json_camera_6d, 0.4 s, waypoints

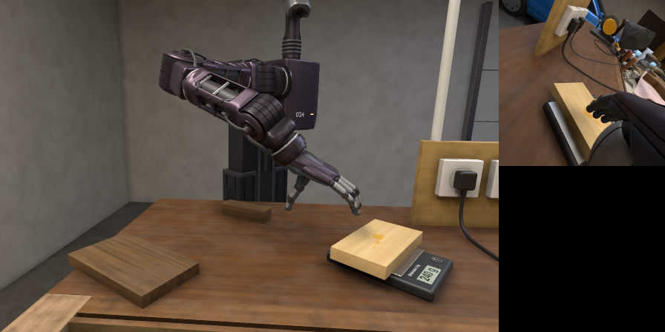R 132 79 560, 8 95 30, 98 -2 -20, 81, tips 13 -20 99, 17 98 99, 3 99 100, -11 100 97, -23 96 79. Camera 271, 2 -98 -20
{"arm": {"position": [0.132, 0.079, 0.560], "rotation": [0.183, -0.314, 0.932, 0.980, -0.018, -0.198], "gripper": 0.081, "thumb": [0.013, -0.020, 0.099], "index": [0.017, 0.098, 0.099], "middle": [0.003, 0.099, 0.100], "ring": [-0.011, 0.100, 0.097], "little": [-0.023, 0.096, 0.079]}}

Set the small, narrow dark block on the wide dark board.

{"arm": {"position": [0.086, 0.067, 0.614], "rotation": [-0.250, -0.208, 0.946, 0.965, -0.136, 0.225], "gripper": 0.081, "thumb": [0.013, -0.020, 0.099], "index": [0.017, 0.098, 0.099], "middle": [0.003, 0.099, 0.100], "ring": [-0.011, 0.100, 0.097], "little": [-0.023, 0.096, 0.079]}}
